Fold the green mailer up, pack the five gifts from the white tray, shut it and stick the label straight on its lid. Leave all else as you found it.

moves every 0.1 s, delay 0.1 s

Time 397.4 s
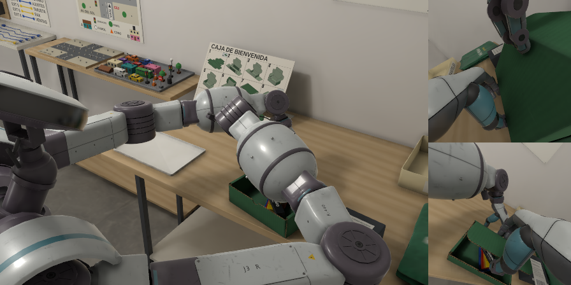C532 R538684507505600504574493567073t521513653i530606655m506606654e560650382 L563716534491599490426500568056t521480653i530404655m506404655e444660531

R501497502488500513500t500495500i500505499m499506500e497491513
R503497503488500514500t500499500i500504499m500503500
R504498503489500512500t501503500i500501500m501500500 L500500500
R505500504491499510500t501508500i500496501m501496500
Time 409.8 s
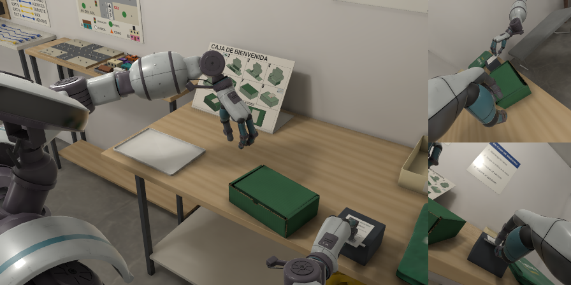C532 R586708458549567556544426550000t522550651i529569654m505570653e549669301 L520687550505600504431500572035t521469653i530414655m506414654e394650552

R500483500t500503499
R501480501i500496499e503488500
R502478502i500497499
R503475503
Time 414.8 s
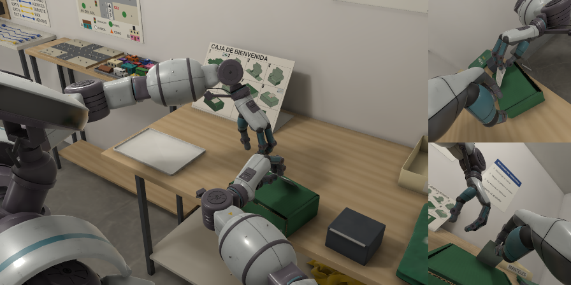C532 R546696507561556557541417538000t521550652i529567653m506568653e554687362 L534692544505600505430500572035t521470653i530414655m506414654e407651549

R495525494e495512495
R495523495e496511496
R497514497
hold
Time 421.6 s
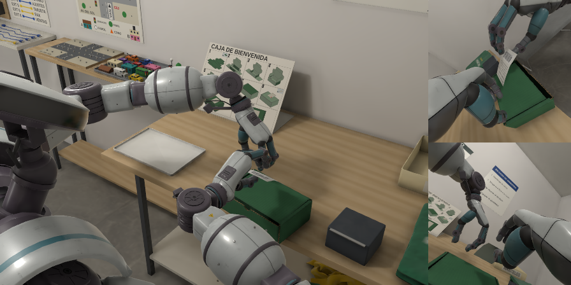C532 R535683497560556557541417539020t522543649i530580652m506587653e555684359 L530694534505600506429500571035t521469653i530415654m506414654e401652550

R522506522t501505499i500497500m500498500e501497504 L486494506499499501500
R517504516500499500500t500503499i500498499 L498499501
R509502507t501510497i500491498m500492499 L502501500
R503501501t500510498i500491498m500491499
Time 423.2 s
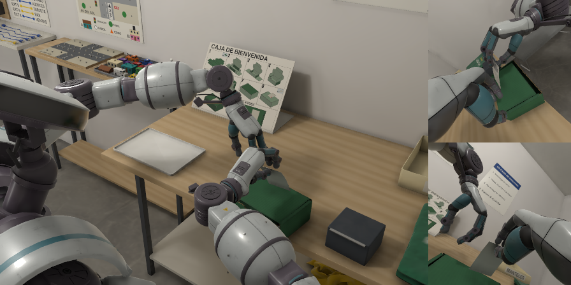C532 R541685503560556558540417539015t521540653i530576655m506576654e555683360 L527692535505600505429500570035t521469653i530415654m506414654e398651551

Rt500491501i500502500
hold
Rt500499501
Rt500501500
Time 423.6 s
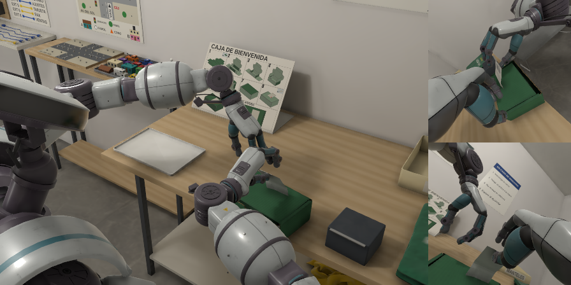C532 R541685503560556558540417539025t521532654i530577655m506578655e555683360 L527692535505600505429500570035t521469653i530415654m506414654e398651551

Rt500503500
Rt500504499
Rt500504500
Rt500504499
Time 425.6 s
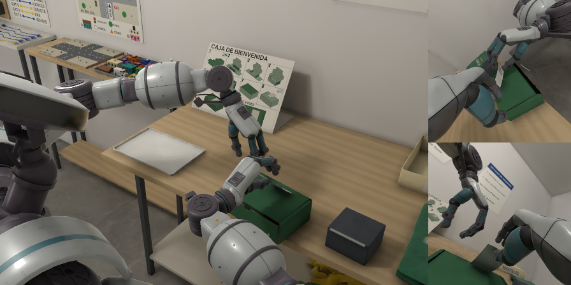C532 R540692502566549556540413530019t521538654i530577655m506578655e552691363 L527692535505600505429500570035t521469653i530415654m506414654e398651551

R493515493e496508496
R495516494e496508496
R496515495e496507497
R497510497
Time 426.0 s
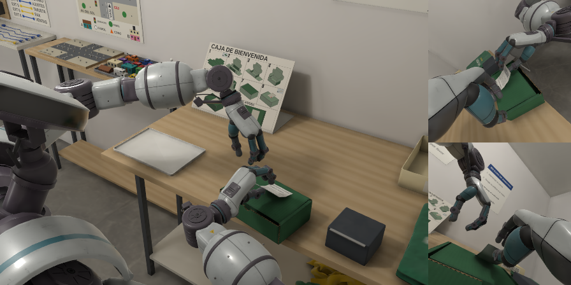C532 R537699499566549557539413529019t521539653i530577655m506578655e550694361 L527692535505600505429500570035t521469653i530415654m506414654e398651551

hold
hold
hold
hold
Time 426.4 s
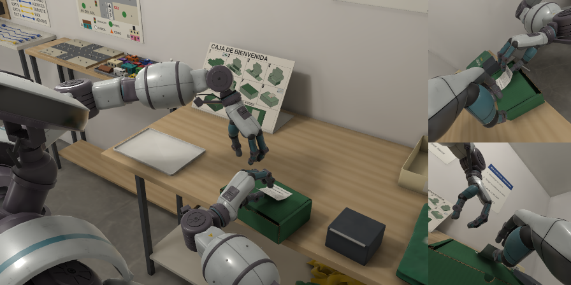C532 R537699499567549557539413529019t521538653i530577655m506578655e550695361 L527692535505600505429500570035t521469653i530415654m506414654e398651551

Rt499500501
R501500500
hold
hold
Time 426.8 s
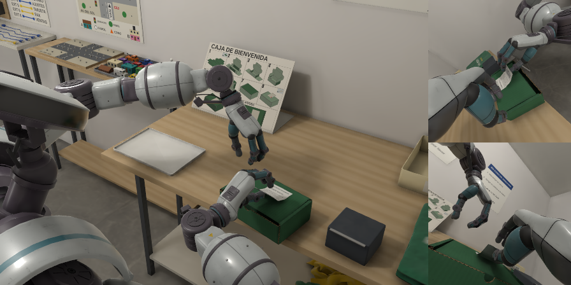C532 R537699499566549557539413529019t521538654i530577655m506578655e550694361 L527692535505600505429500570035t521469653i530415654m506414654e398651551

hold
R499502500500501500500t501500500 L508503490501500501500
R498505500 L516506480503500502500
R498507499500501500500t501500499 L521509475503500503500
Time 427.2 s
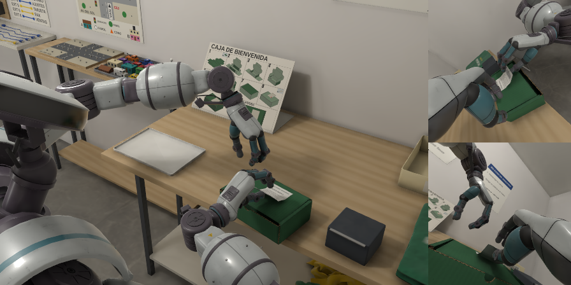C532 R536701499567549556540413529019t521538654i530577655m506578655e550695361 L531694530503600507429497570035t521469653i530415654m506414654e402651550

R499507499500501500500 L521508475503499503500
R499504500 L520508475503499503500
L519508476503500502500e523495495
L518511478502500502500e520497495
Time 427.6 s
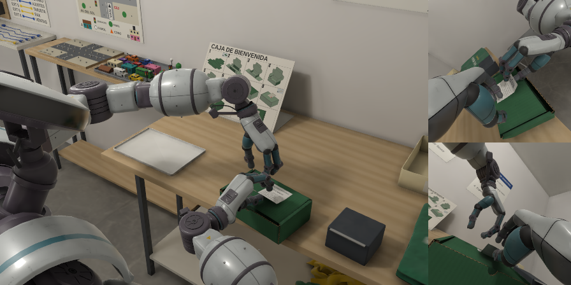C532 R536702499568549555540413528019t522538653i530577655m506578655e549697362 L538697521499599511428492569035t521469653i530415654m506414654e412651548

L515515480
L510518485501500501500
L506518492
Rt499500500 L503515496
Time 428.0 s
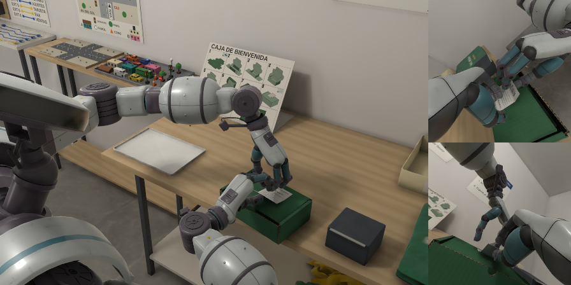C532 R536702499567549555540413528019t522538653i530577655m506578655e549697362 L542704515497599512428489569035t521469653i530415654m506414654e418653546

L501513499
L499509500
L499508501i500497501
Rt500504500 Li500496502
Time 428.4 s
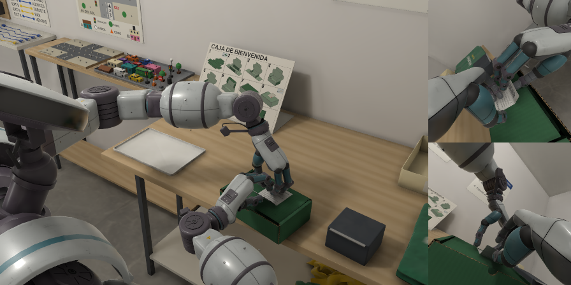C532 R536702499568549555540413528022t521535654i530577655m506578655e549697362 L543706514498599512428490569033t521469653i529417653m506414654e418655545

Rt500505500
Rt500505499 Li501494502
Rt500505499
R500500500 Li501493502
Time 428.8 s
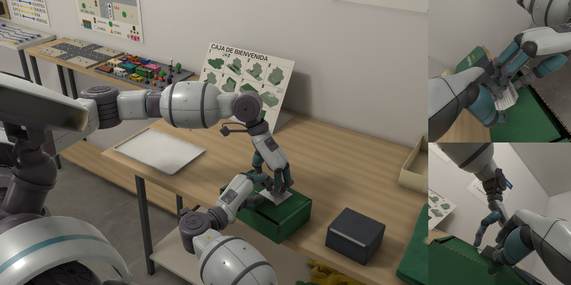C532 R536702499568549555540413528020t521537654i530577655m506578655e549697362 L543705514498599511428491569033t521469653i530418654m506414654e418655545

R500501500499500501500t500505499 Li501492502
R499502499498500503500
R499502499497500504500t500504499 Li500491502
R499502499496500504500e502496501
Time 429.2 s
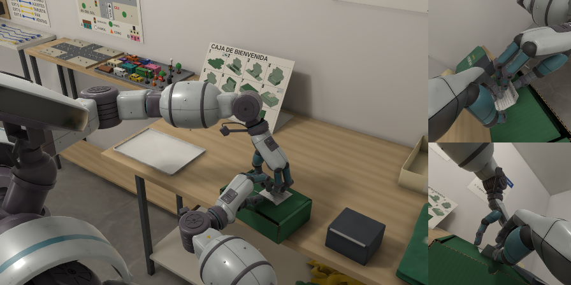C532 R536703498566552554543415530017t521540653i530577655m506578655e549697361 L543705514498599511428491569033t521469653i530417654m506414654e418655545

R500502499496500503500t500502499 Li500490502
R500502499497500503500
Rt500501499 Li500490502
Li501489502
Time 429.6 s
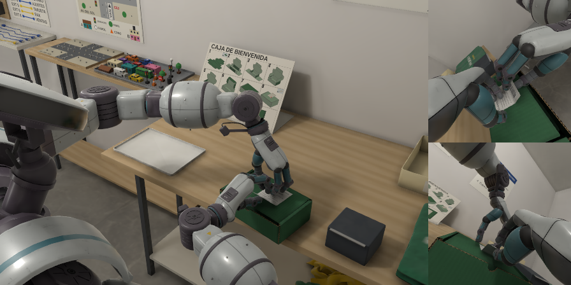C532 R535704498564557552546418534017t521540653i530577655m506578655e549696362 L543705514498599511428491569034t521469653i530417654m506414654e418655545

R501500500500500501500t500500499
Li501488502
hold
R500501500 Li500488502
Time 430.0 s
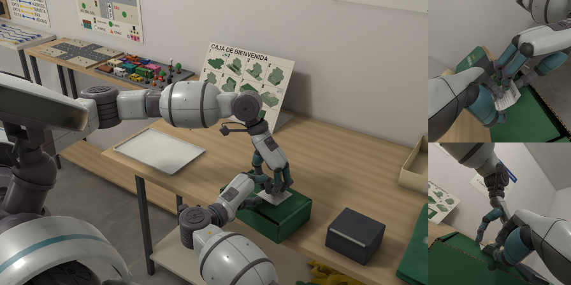C532 R535704498563557552546418533018t521539652i530577655m506578655e549696361 L543705514498599511428491569034t521469653i530416654m506414654e418655545

R499501499t500499501 Li500487502
R499501499499500500500
R499500498499500501500
R499500498 Li501487502
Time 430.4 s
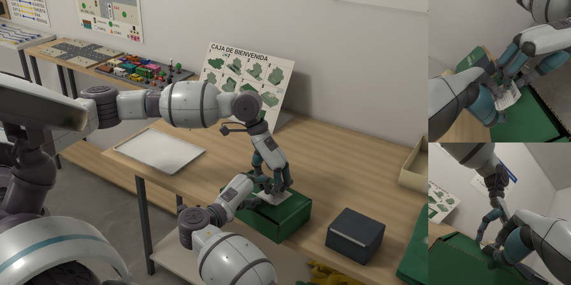C532 R534703497563558552547419534019t521538653i530577655m506578655e549696361 L543705514498599511428491569034t521469653i530416654m506414654e418655545

R499500498 Li501486502
R499500498499500501500
hold
hold
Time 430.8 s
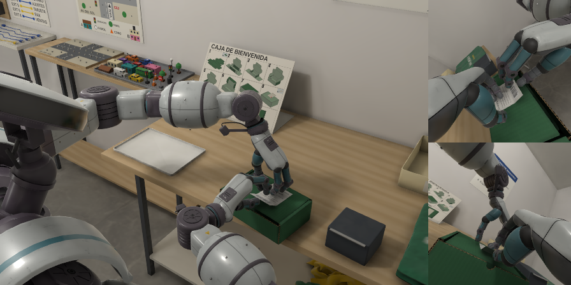C532 R534703496562559551548419535019t521538653i530577655m506578655e549696361 L543705514498599512428491569034t521469653i530416654m506414654e417655545

Li501486502
hold
Li501485502
hold
R501502501
R502502501
hold
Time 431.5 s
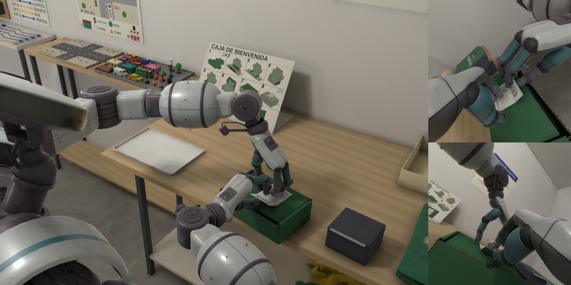C532 R534703496562559551548419535019t521538653i530577655m506578655e549696361 L543705514498599512428491569034t521469653i530415654m506414654e417654545

hold
Li500484501
hold
R499501499 Li500484502
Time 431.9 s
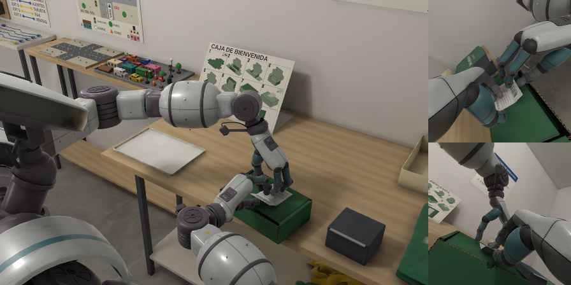C532 R534704496562559551548419535019t521538653i530577655m506578655e549696361 L543705514498599512428491569035t521469653i530413654m506414654e417655545

R496501495e500499499 Li500486502
R494500492e500499498
R493499492e500500497 Li500487502
R495500494
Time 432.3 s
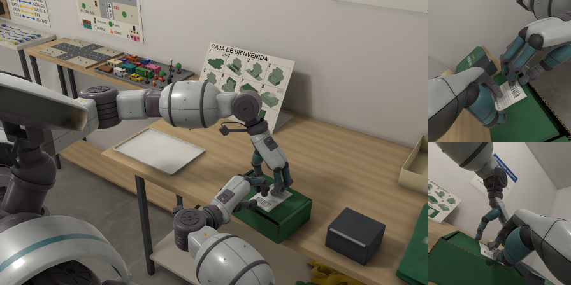C532 R531703494562559551548419535019t521538653i530577655m506578655e549696360 L543705514498599511428491569036t521469653i529413654m506414654e417654545

Li501488502
R501501500
Li501489502
hold
R494502494 L498504497
R484503483498500502500e498504495 L494495494i501489502
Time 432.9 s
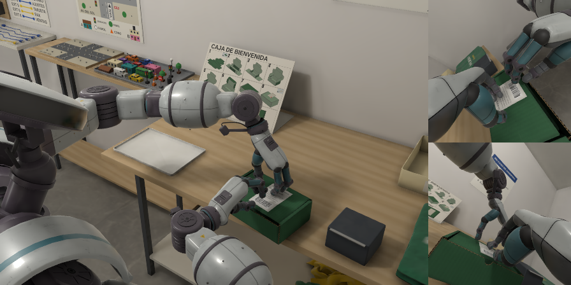C532 R530703493562559551548419535019t521538653i530577655m506578655e549697359 L543705514498599511428491569036t521469653i530413655m506414654e417654545

R477506476497500504500e497506493 L487491487
R475508477496499504500e496507493 L480493480i500501500
R477517484496498503500e495509494 L478500478i499510498
R483526494496496502500e495509494 L481507482i499511498
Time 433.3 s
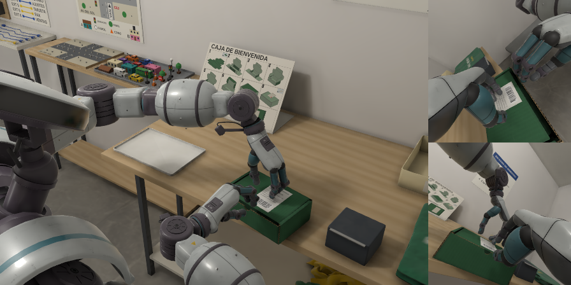C532 R521706484559564550551423539019t521538653i530577655m506578655e547700356 L537703508497599513428489569040t521469653i530405657m506414654e412653547

R489535502496495501500e495509494 L488511488
R491538506496494501500e496508495 L495513495
R493530505497495501500e497506496 L499510498
R496516502e498503497
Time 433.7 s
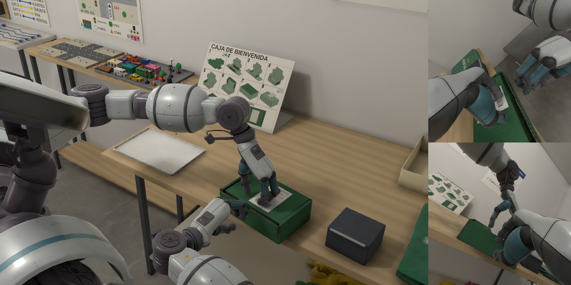C532 R515721485554568550549426547019t521538653i530577655m506578655e545703355 L532706504498599512428490569035t521469653i529415654m506414654e409654548

R499504500500499501500e500500498 L499506501
hold
hold
R501500501 Li501498501
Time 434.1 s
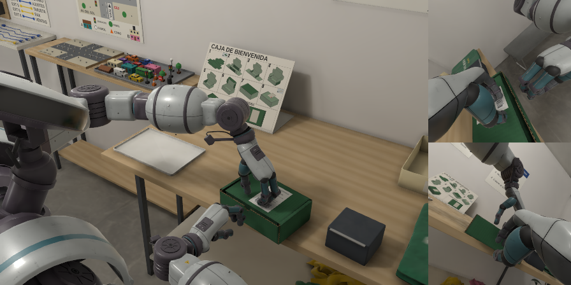C532 R515722485553568551549427547019t521538653i530577655m506578655e545703354 L532706504498599512428491569035t521469653i529416654m506414654e409655548

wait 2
Li501498501
hold
Li501497501
R500500500
hold
Li501497501
hold
Li502496501
L499504501
